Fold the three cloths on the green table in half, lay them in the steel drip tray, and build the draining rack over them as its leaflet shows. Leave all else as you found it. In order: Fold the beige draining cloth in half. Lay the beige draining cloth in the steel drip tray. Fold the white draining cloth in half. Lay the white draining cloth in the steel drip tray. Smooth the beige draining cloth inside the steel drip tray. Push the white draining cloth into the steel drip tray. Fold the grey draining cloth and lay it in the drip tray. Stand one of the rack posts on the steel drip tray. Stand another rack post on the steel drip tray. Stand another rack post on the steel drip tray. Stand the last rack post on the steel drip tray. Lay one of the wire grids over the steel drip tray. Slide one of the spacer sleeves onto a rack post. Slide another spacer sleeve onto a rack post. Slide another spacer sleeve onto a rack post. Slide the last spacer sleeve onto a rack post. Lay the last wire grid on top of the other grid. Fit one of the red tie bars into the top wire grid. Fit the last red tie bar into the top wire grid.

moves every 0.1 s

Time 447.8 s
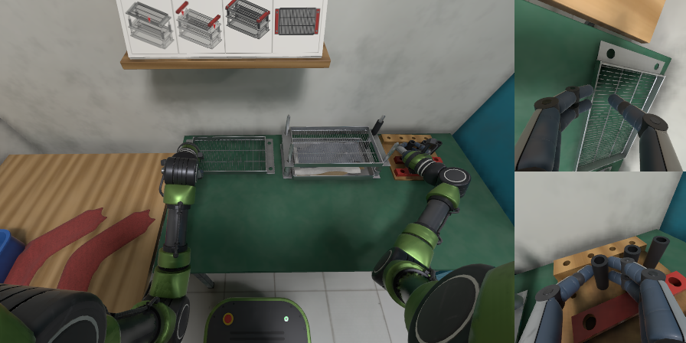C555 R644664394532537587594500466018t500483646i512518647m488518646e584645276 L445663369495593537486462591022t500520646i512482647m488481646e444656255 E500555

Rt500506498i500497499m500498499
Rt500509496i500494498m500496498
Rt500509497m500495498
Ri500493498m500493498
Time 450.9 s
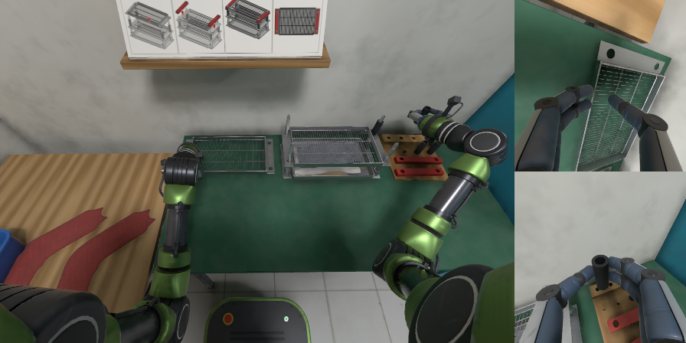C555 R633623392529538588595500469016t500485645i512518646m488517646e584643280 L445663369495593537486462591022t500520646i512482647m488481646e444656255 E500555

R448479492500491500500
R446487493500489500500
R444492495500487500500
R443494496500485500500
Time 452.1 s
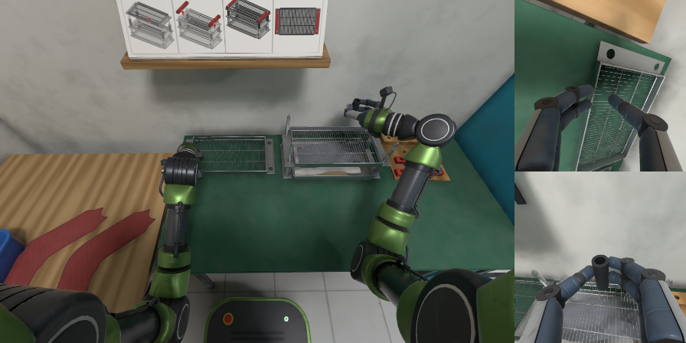C555 R572614391482537591598500519016t500485645i512518646m488517646e571646281 L445663369495593537486462591022t500520646i512482647m488481646e444656255 E500555

R448499506500485501500
R450499507500486500500
R452499507500487500500
R454499507500487500500
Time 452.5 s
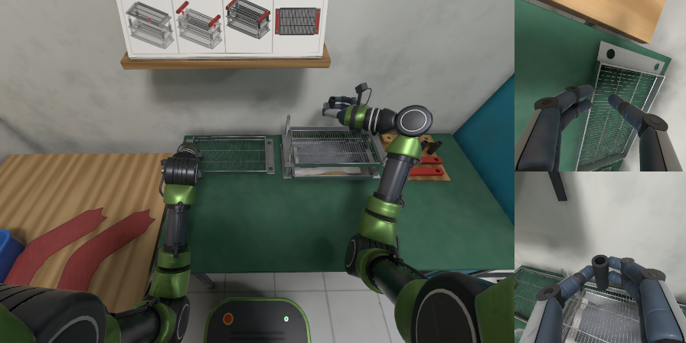C555 R555615394468537587594500535016t500485645i512518646m488517646e568645285 L445663369495593537486462591022t500520646i512482647m488481646e444656255 E500555

R456499508500488500500
R460499508500489500500
R463499508500491499500
R466499508500492499500
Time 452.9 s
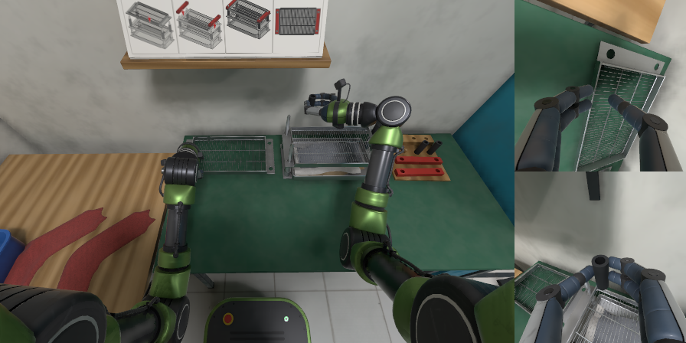C555 R540615397457537582588500547016t500485645i512518646m488517646e564643290 L445663369495593537486462591022t500520646i512482647m488481646e444656255 E500555

R469499507500492499500
R473499507500493500500
R477498506500494500500
R482499505500495500500t500507498i500492497
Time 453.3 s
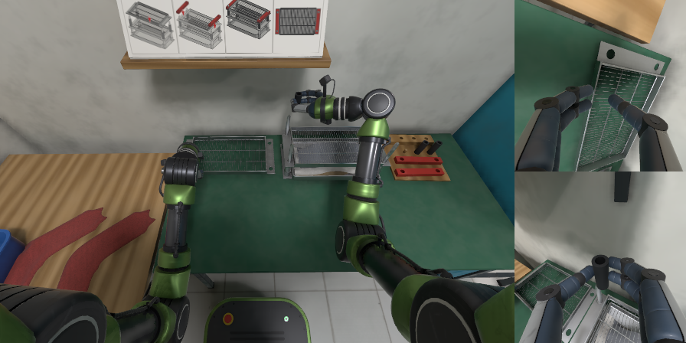C555 R531615399450538578584499554016t500485645i512518646m488517646e562641294 L445663369495593537486462591022t500520646i512482647m488481646e444656255 E500555

R485499504500496499500
R491499502
hold
hold
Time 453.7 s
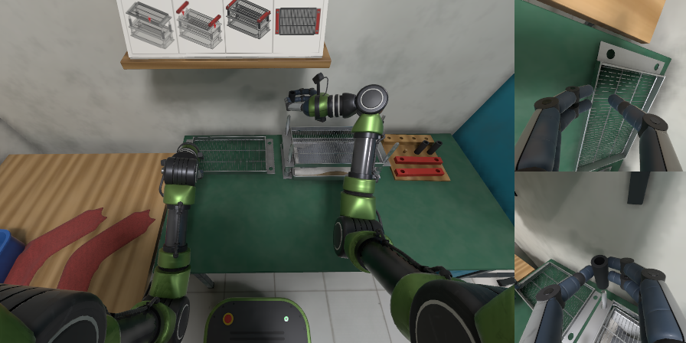C555 R527614401448538576582499557016t500484645i512517646m488517646e561640296 L445663369495593537486462591022t500520646i512482647m488481646e444656254 E500555

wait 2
R499501499499500500500
R500503499498500500500
R500505499497500500500
R501506499497500500500
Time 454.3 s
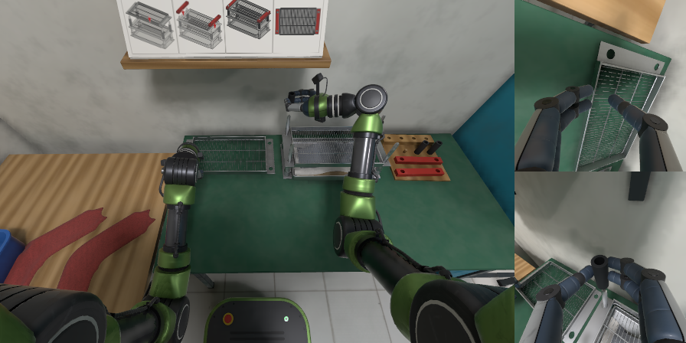C555 R527615401448540576582499557016t500484645i512517646m488517646e561639296 L445663369495593537486462591022t500520646i512482647m488481646e444656255 E500555

R500506499
R500506499
R500506498i500494498
R500506498
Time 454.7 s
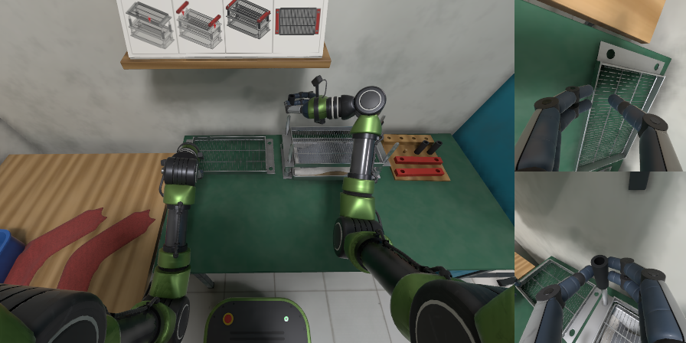C555 R527618401448541575582501557016t500484645i512517646m488517646e561640296 L445663369495593537486462591022t500520646i512482647m488481646e444656255 E500555

R500506499
R500507499
R500507499
R500507499
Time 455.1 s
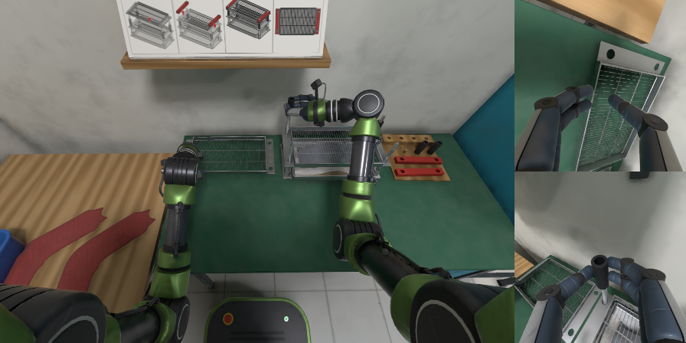C555 R527621401448541575582501557016t500484645i512517646m488517646e561641295 L445663369495593537486462591022t500520646i512482647m488481646e444656255 E500555

R500506499
R500506499
R500506499
R500507499
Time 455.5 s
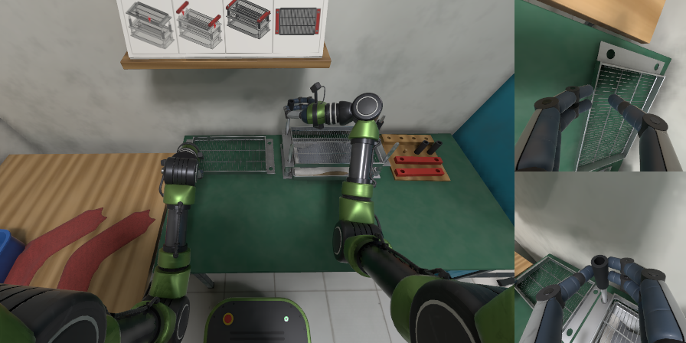C555 R527623401448541575582501557016t500484645i512517646m488517646e560641294 L445663369495593537486462591022t500520646i512482647m488481646e444656255 E500555

R499507499
R499507499
R499506498
R500506498
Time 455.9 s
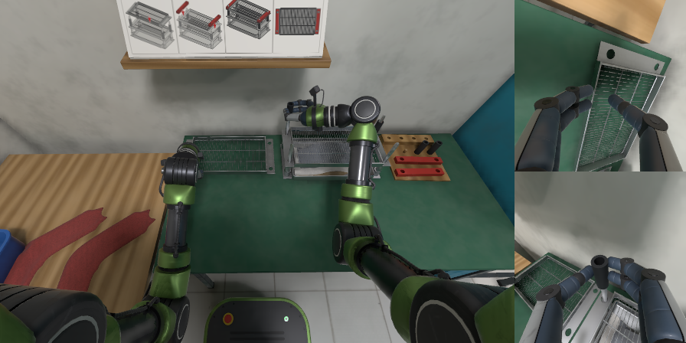C555 R527626401448541575582501557016t500484645i512517646m488517646e560642293 L445663369495593537486462591022t500520646i512482647m488481646e444656255 E500555

R500506499
R500506499
R500506499
R500506499
